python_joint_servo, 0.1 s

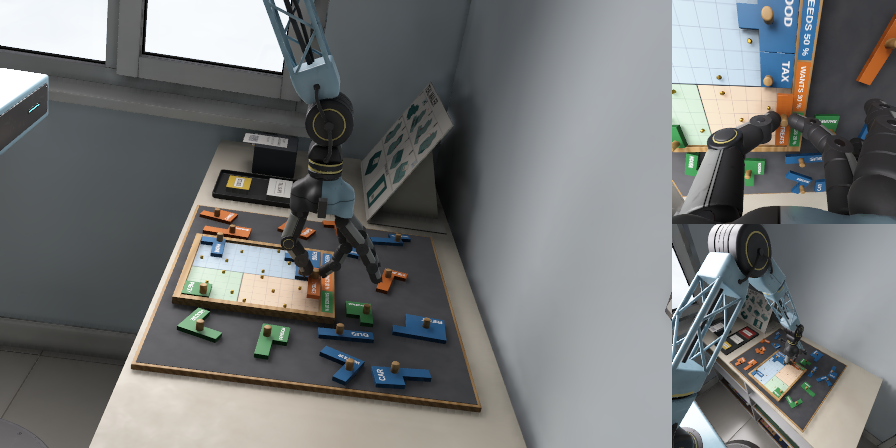R joints -12 45 -7 108 11 24 -2, 704 77 75, 6 0 -100, 100 -1 6, 8, tips 0 -16 176, 30 109 169, 0 15 178, -30 109 169. Torso joints 579. Base. Camera 622 -1199 706, 8 92 -39, 99 -2 15
arm.servo_j([-0.218, 0.788, -0.122, 1.882, 0.193, 0.424, -0.031])
arm.gripper.move(0.008)
arm.move_thumb(0.000, -0.016, 0.176)
arm.move_index(0.030, 0.109, 0.169)
arm.move_middle(0.000, 0.015, 0.178)
arm.move_ring(-0.030, 0.109, 0.169)
torso.move(0.579)
base.move(0.000, 0.000, 0.000)

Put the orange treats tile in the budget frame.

arm.servo_j([-0.290, 0.804, -0.178, 1.891, 0.170, 0.389, 0.014])
arm.gripper.move(0.000)
arm.move_thumb(0.000, -0.011, 0.174)
arm.move_middle(0.000, 0.009, 0.176)
arm.move_ring(-0.030, 0.109, 0.168)
